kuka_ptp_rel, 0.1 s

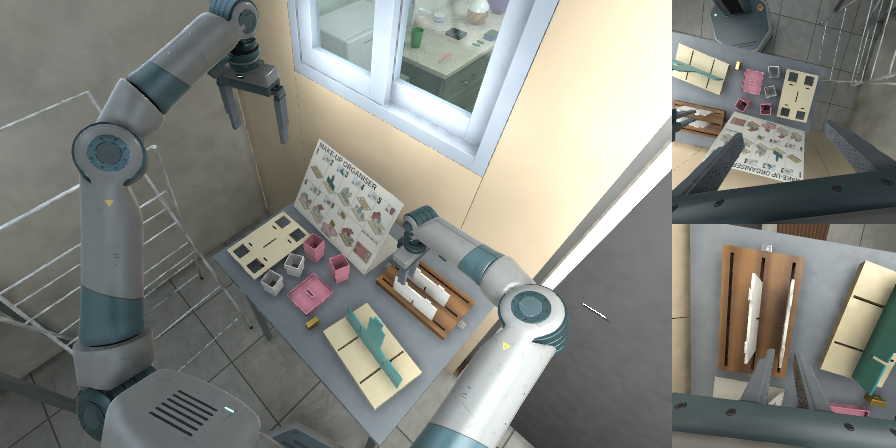R joints 107 22 -119 84 110 -71 -15, 682 -129 145, -1 0 -100, -93 36 1, 30. L joints 139 20 -134 47 137 -106 16, 677 302 550, 0 0 -100, 0 100 0, 128. Torso joints 736. Base. Camera 111 -179 1088, 55 27 -79, 43 -90 -2

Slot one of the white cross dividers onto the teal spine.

R: PTP_REL {A1 -0.08, A2 -0.03, A3 0.00, A4 -0.07, A5 -0.04, A6 0.02, A7 -0.02}
L: PTP_REL {A1 -0.03, A2 -0.01, A3 0.00, A4 -0.06, A5 -0.01, A6 -0.01, A7 -0.03}
